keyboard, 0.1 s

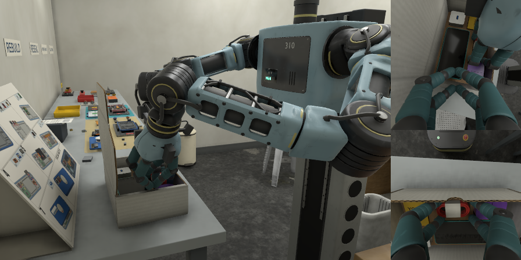R -91 298 675, 0 100 0, 39 0 -92, 46, tips 19 -31 131, 19 32 131, -19 32 131, -19 -29 131. L -95 252 569, -26 88 39, 83 0 56, 0, tips 19 5 131, 19 -8 130, -19 -7 130, -19 6 130. Base. Camera 1166, 0 26 97, 100 0 0

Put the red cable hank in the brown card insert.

R> z6 thumb 0 0 1 ring 0 -2 0
